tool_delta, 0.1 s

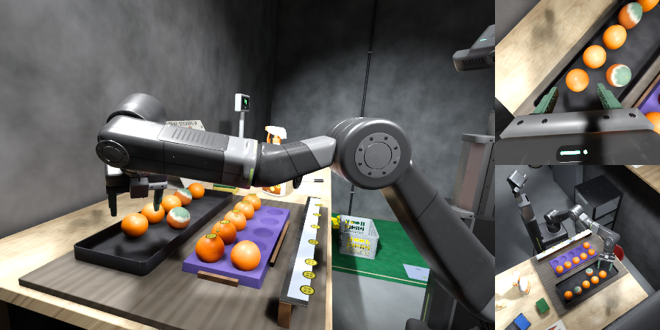R -235 215 558, -24 86 45, 88 0 47, 76. Base. Camera 319, 1 19 98, 100 -5 0

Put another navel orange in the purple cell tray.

R500500520500500500500 B500500500
